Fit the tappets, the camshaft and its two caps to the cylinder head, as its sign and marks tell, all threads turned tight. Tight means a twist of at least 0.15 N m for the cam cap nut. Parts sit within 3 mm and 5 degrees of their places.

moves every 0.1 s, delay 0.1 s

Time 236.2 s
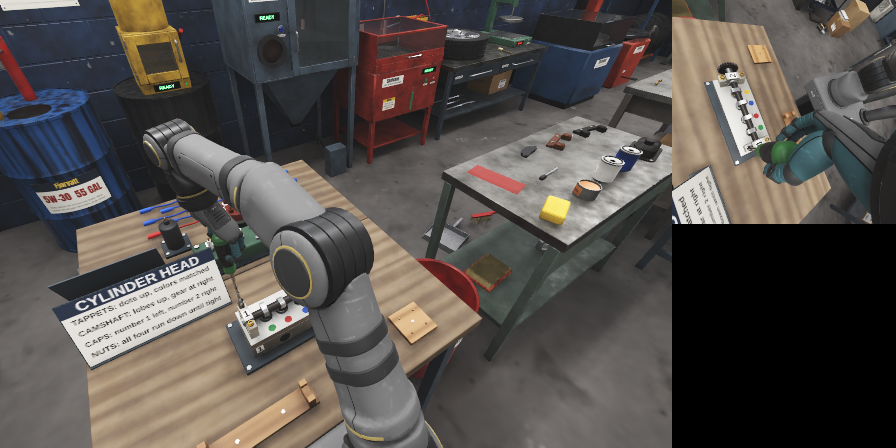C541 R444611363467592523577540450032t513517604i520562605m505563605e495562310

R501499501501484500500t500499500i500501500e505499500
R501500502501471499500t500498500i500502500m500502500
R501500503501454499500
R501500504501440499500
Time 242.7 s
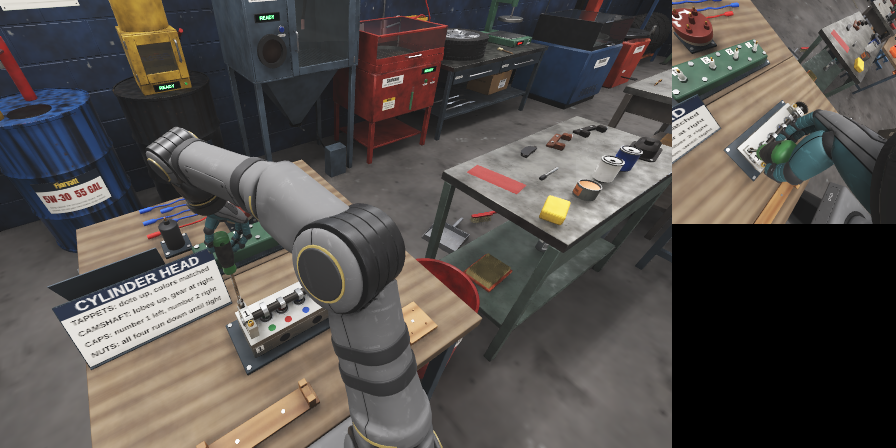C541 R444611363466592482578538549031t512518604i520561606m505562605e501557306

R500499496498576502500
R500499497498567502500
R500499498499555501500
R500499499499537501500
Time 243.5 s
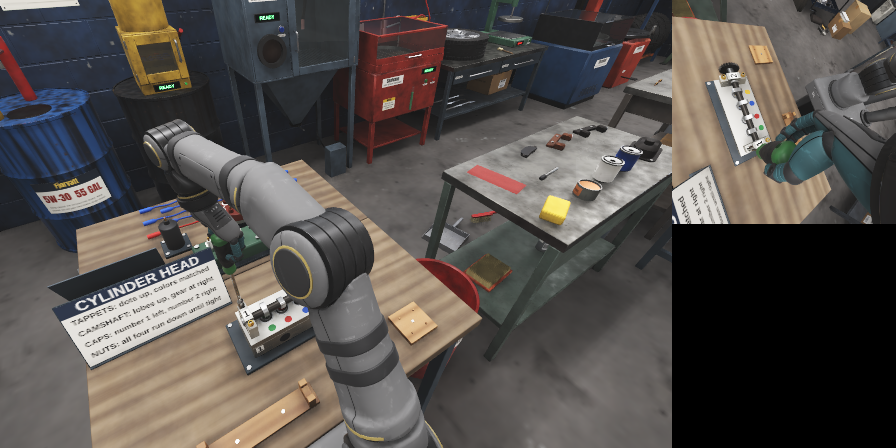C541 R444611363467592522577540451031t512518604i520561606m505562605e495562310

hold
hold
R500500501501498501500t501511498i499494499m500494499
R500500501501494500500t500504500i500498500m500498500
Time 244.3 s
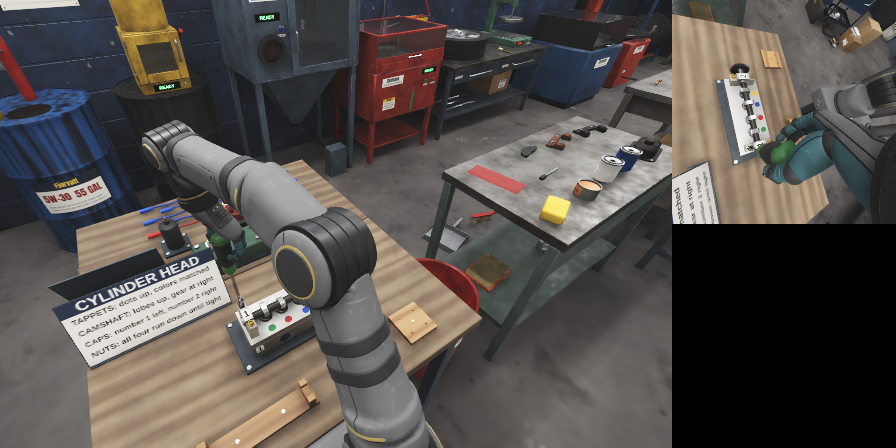C541 R444611363463591517585540466034t513516605i520563606m505563606e495561310

R501500504501430498500t500497500i500503500m500503500
R500500504502425498500t500498500i500502500
R500500503502423497500
R499499503502423497500m500499500e517490491
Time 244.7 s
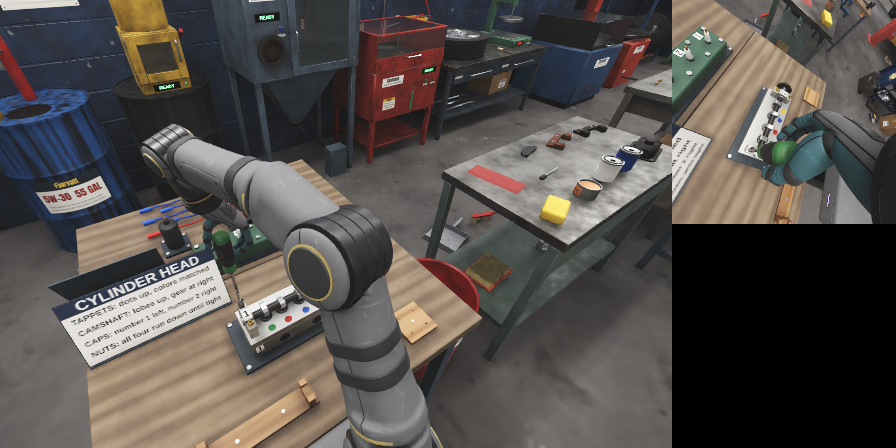C541 R444611363462592490587539531040t513514605i520566606m505566606e499559307

R498499502502423497500m500499500
R498500503502423498500
R497500502502423498500i500499500
R497500501502423498500
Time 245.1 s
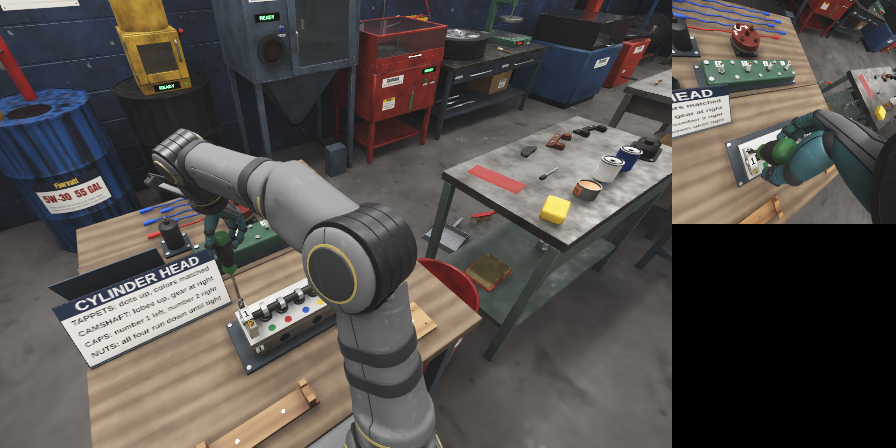C541 R443611363483593468537536585039t513513605i520566606m505565606e504556305

R497499500502422497500e515501506
R497500500502422497500
R498500500502422498500
R498499499501423498500
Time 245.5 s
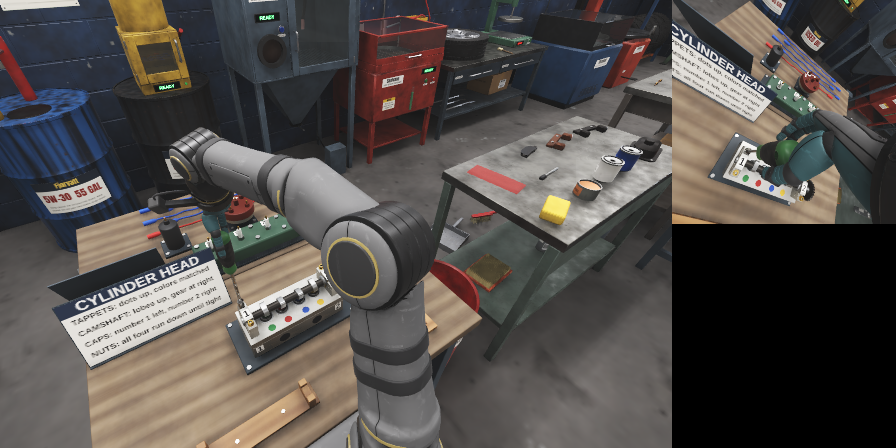C541 R449609362514594468463535586039t513513605i520565606m505565606e514554305

R498499498501423498500
R499499498501423498500e510518530
R499500498501422498500
R500500498501422499500
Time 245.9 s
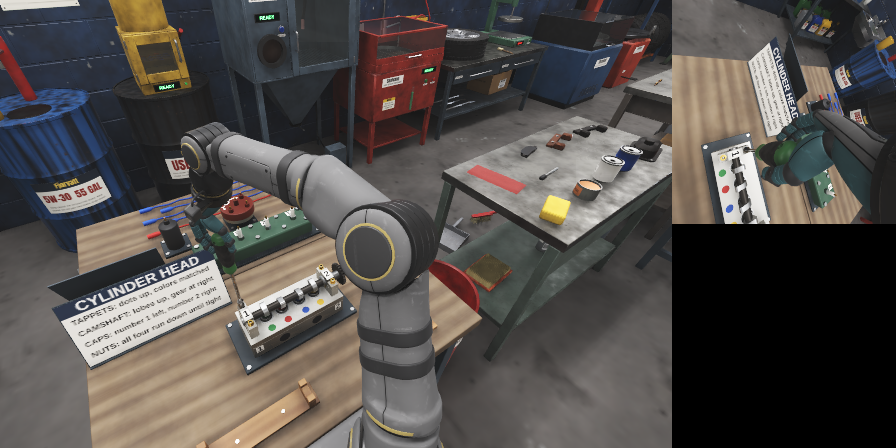C541 R443611363535593490413536533039t513513605i520565606m505565606e512559312

R501500498501422499500
R502500497501423499500
R503500497502423498500e490524523
R503500497502423498500
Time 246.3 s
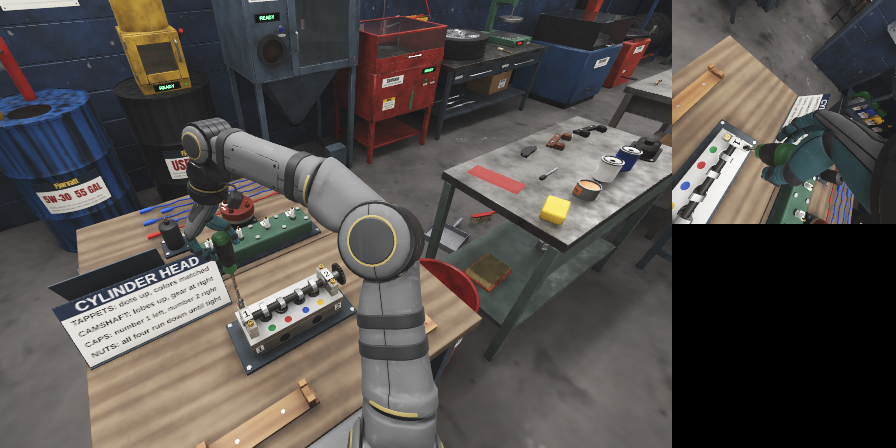C541 R443611363532593520417537459039t513513605i520565606m505565606e512566321

R503500498502423498500
R503500499501423498500
R503500500501423497500
R504500501501424497500
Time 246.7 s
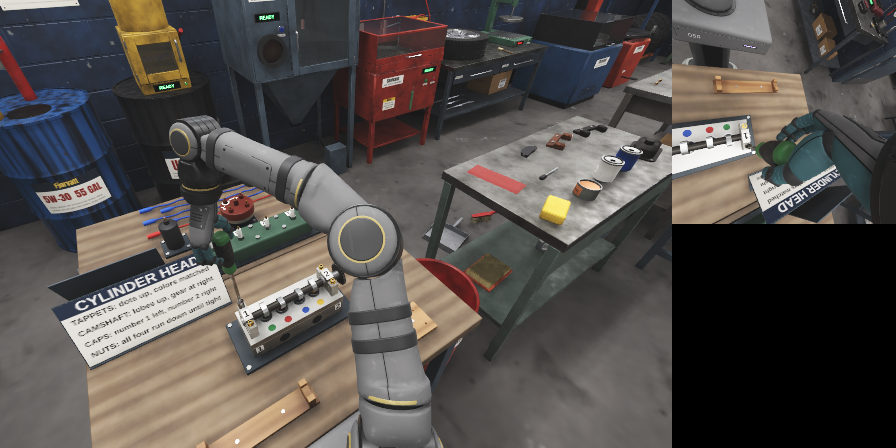C541 R444611363508591540474540412039t513513605i520565606m505565606e508572326

R503500501501433498500e491509505
R503500500501445498500
R502500500500463499500
hold
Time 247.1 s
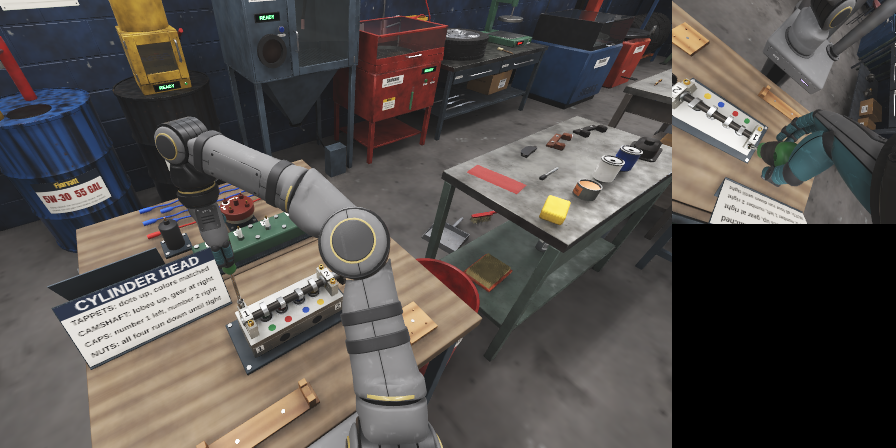C541 R444611363483591537537541417039t513513605i520565606m505565606e505575328

hold
hold
hold
hold
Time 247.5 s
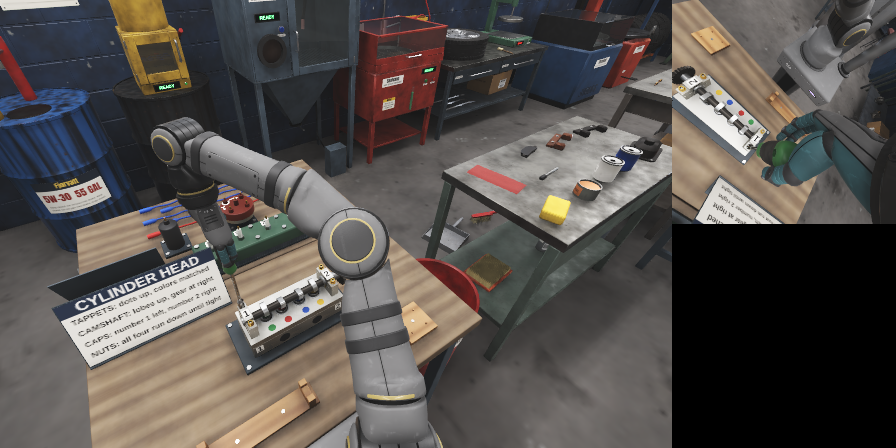C541 R444611363478591535547541422039t513513605i520565606m505565606e505576328

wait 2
R501500501500502500500t500503500i500496500m500497500
R500500501500506500500t500509500i500494500m500494500
R500500500500516500500t500505500i500494500
R499499500500529501500t500505499i500496499m500497499
R498500500500548501500t501518495i499490497m500491496
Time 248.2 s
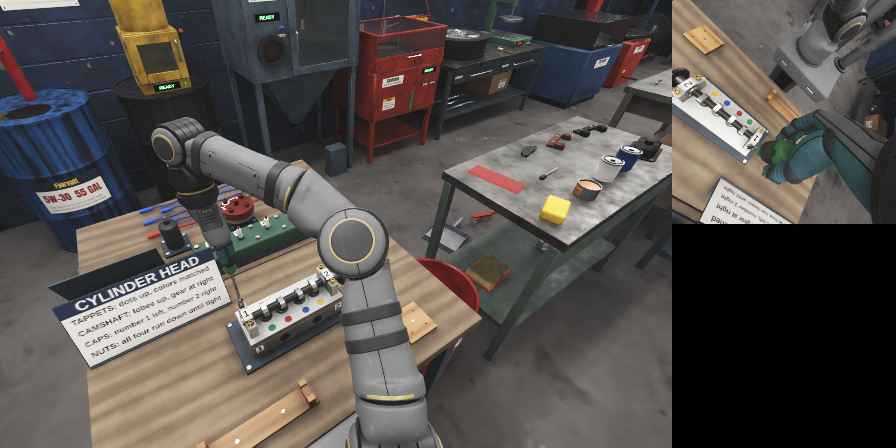C541 R444611363482591536540541418034t513516605i520562606m505563606e505576328

R497500500499564502500t503530490i498484495m499486494
R497499501499575503500t503532488i498482495m499483494e513491496
R497499502499580503500i497482495m499481494
R497499503499582503500m500481493
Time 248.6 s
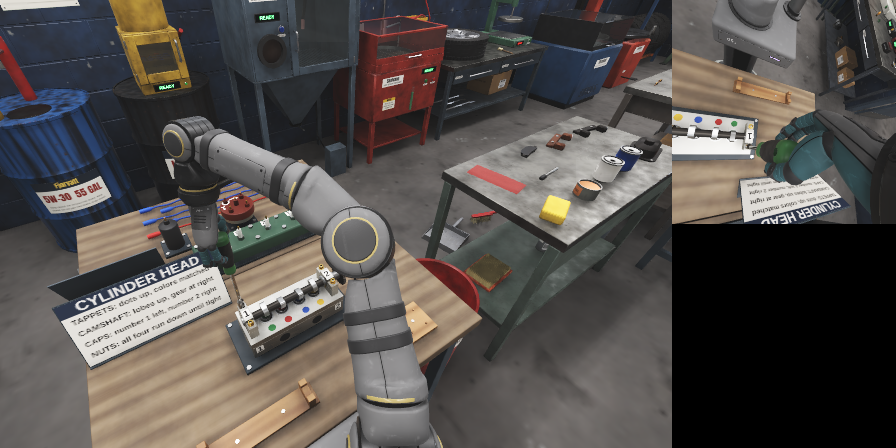C541 R444611363506592540481540410030t513519604i521561605m505563605e506574327

R497499503499583503500t503529489i497481495
R498499504499583503500
R499499504499584503500e513475476
R500499505499584503500
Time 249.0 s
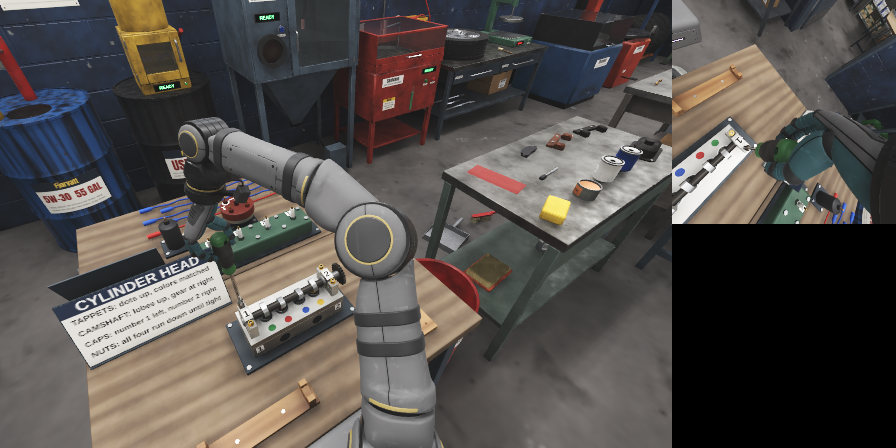C541 R443611363532593520418538457030t513520604i520562605m505563606e511569323

R501499505499584502500
R501499505499583502500
R502499505499583502500
R503499504499583503500
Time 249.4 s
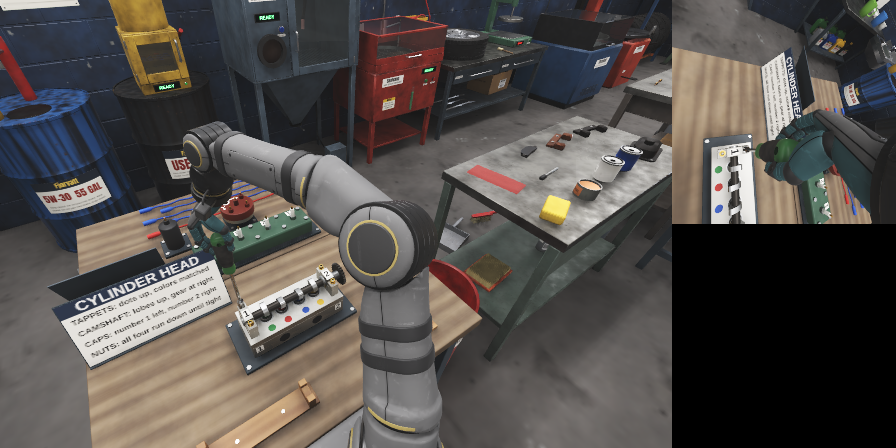C541 R443611363534593488414536536029t513520604i520561605m505563606e513561314

R504499503499583503500e488486475
R504499502499579503500t502525491i498483495m500483493e488491482
R504499502499573502500t502522493i498484496m500484494
R503499502499563502500t502519495i498486497m500486495
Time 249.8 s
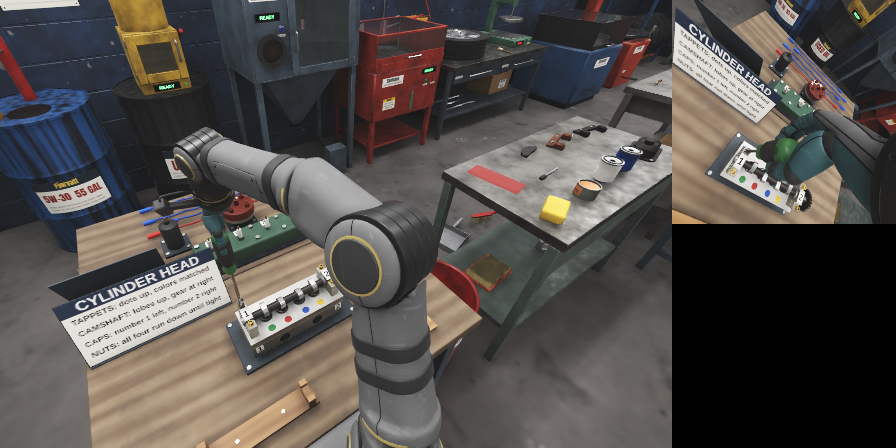C541 R444611363510594466470535589030t513520604i521561605m505563605e509556306

R503499501499553501500
R502499501500537501500t503523493i498485496m499484494
R502499500t505527491i497484495m499483494
Rt506530489i497482494m499481492
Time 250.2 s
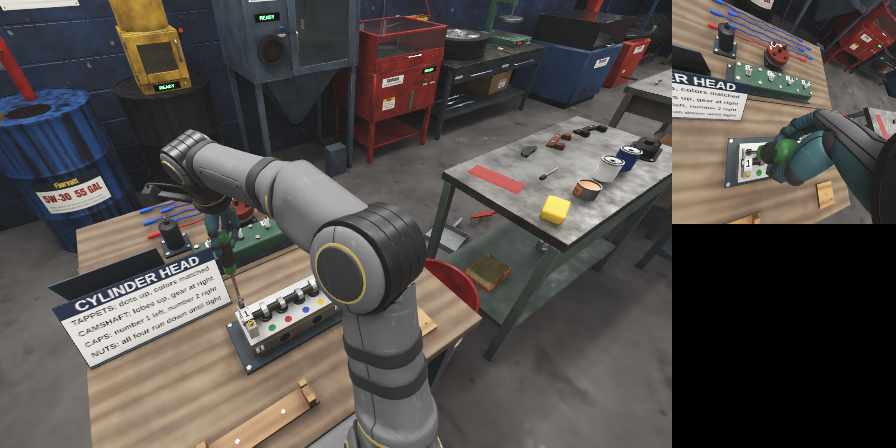C541 R444611363490594466519535592030t510519604i521560606m505563605e506555304

Rt507529489
Rm500481493
hold
R501498500499502500500
R501498500499512500500
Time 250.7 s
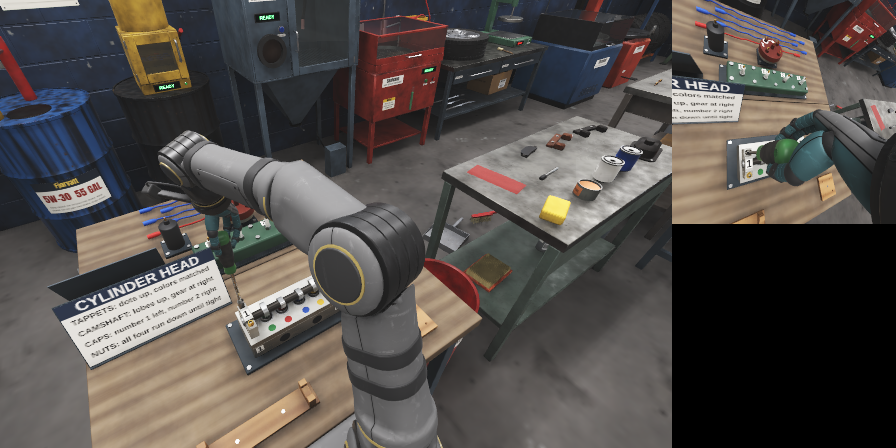C541 R444611363488594467524535591029t511520604i521560605m506563605e506555303

R502499500498524501500
R502499500498534501500
R503498499498539501500t508529489
R502498499499540501500
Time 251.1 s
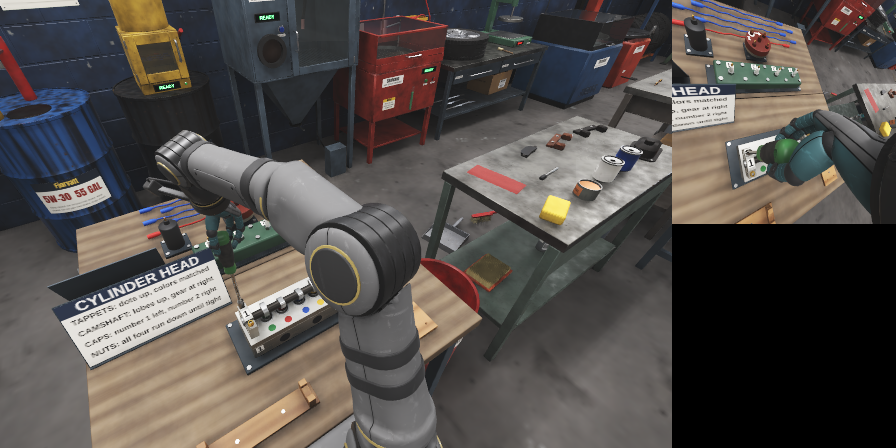C541 R444611363482593469540536585029t510520604i521560605m506563606e504556304

R502498498499539501500
R502498499499529501500
hold
Rt511529489m498479492
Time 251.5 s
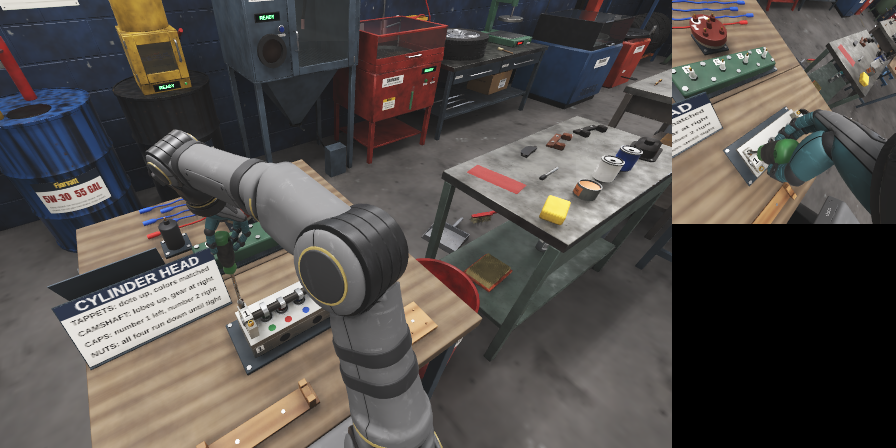C541 R444611363470593479569536563029t509520603i521560605m507564606e502556304

hold
hold
Rt513529489
R501498499498504501500
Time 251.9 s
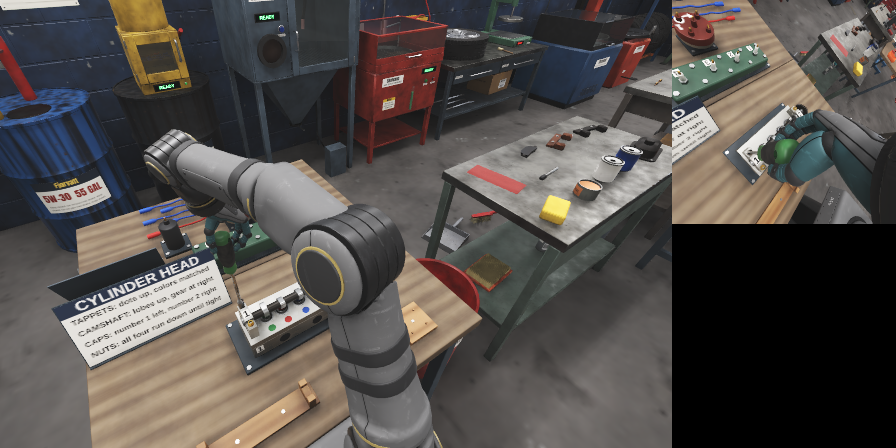C541 R444611364469593481572536559029t509520603i521560605m506564606e501557305

R501499499498517501500
R501499498498529502500
R501499498498528502500
R501499498498519501500t513529489i496482494
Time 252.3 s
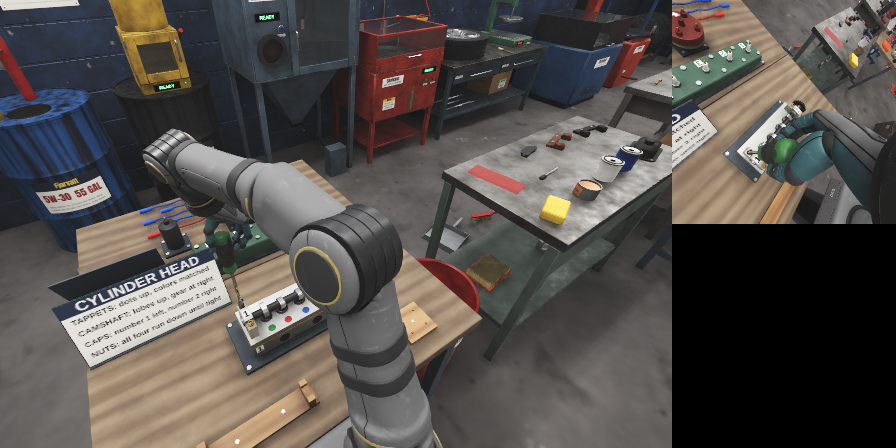C541 R444611364467593484579537550029t510520604i521560605m506564606e500557305

hold
hold
hold
Rt514529488i497481494
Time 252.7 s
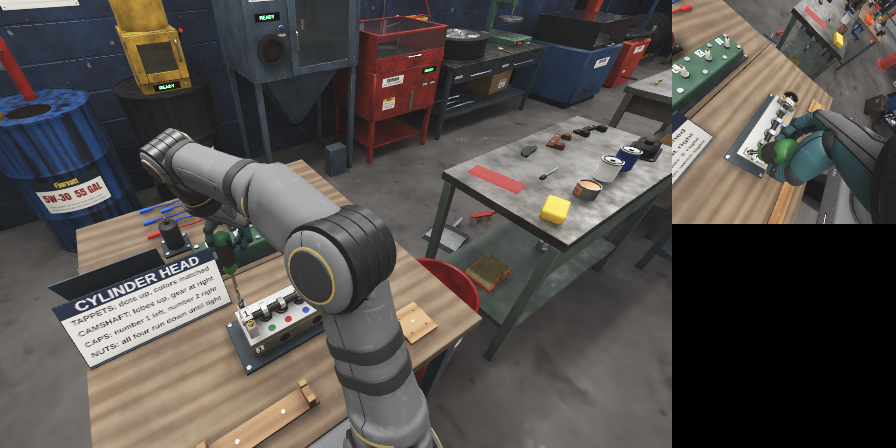C541 R444611363465593490585537537029t510520604i521560605m507564606e499558306

R500499500498500501500t512523493i497486496m498484494
R500499500498494501500t504508499i499495499m499494499
R500499500498486501500t500499500i500501500m500501500e506500502
R500499501500473498500t500499500i500501500
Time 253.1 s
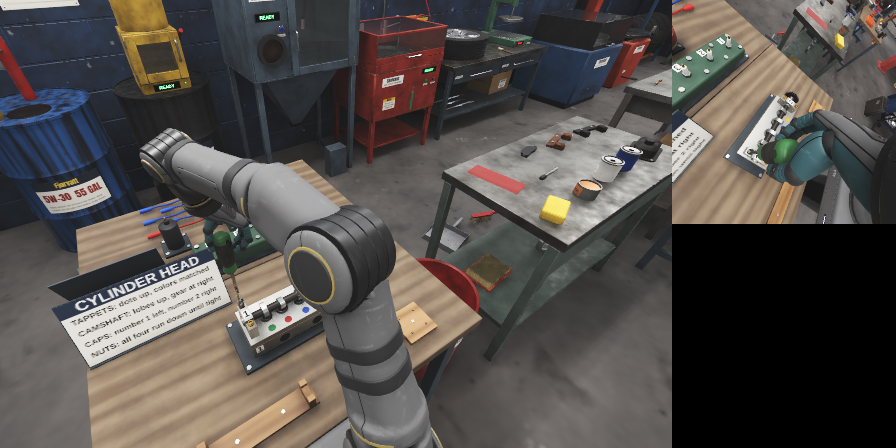C541 R444611363465593488584537539031t510519604i521561606m506564606e499558306

R499499502503460494500t500498500i499501500m500502500
R498500501508446490500t500498500i499502500m500502500
R497501501513435488500t500497500i499503500m500504500
R497503499518427489500t501496500m500502500
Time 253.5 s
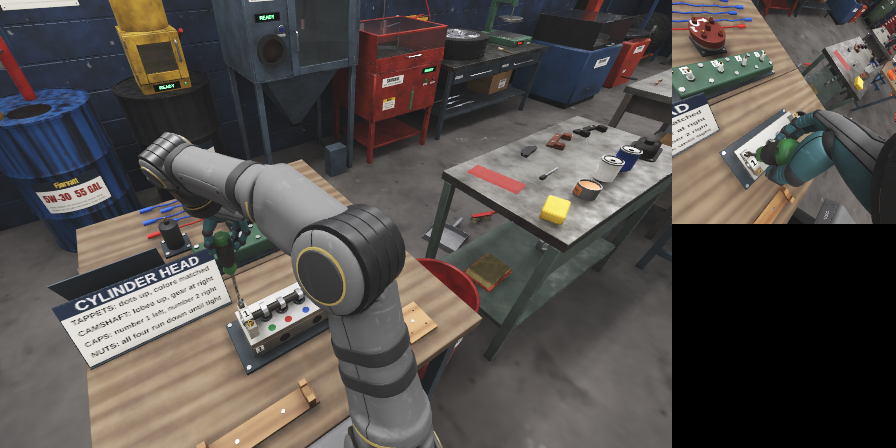C541 R443611363478595480562530573036t510517604i521564606m506566606e501557305

R498506498520424491500t502497500i500501500m500499500
R499510498520425495500m499497500
R500513497517428499500
R501514499512432501500t501500501
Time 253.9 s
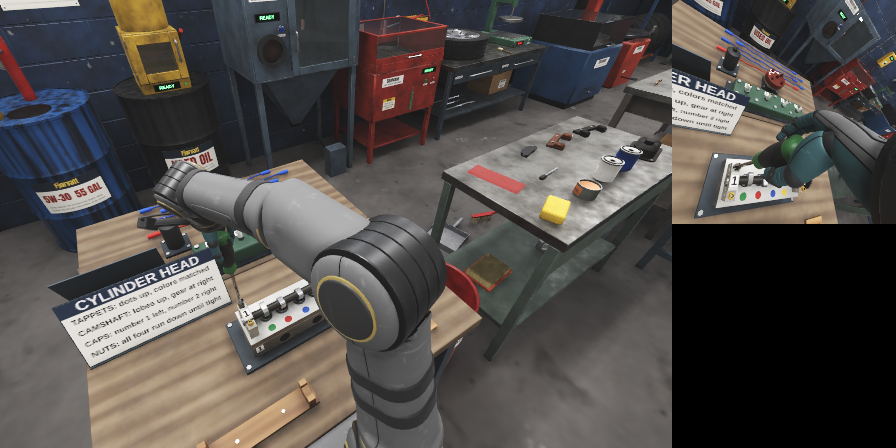C541 R449612362499600490491510599039t511514604i520565606m506566606e513550293

R502513501508437502500
R501510504505448503500
R500507505504461502500t501500500
R500505504502475502500
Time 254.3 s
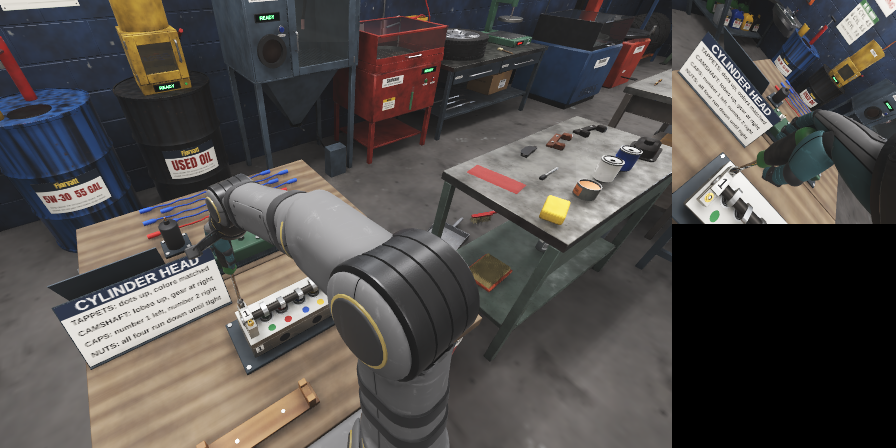C541 R449616362501600498433502574039t512514605i521565606m505565606e516548286

hold
hold
hold
R500500500500499500500
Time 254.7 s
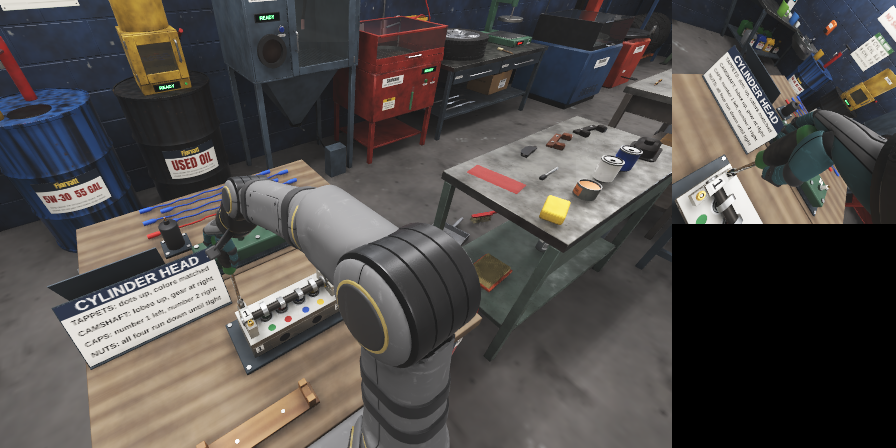C541 R449617362500600500422500562039t513514605i521565606m505565606e517548289

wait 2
Rt500501500i499498500m500498500
Rt500507500i499492500m500492500
Rt500512500i500487500m500487500
Rt500512500
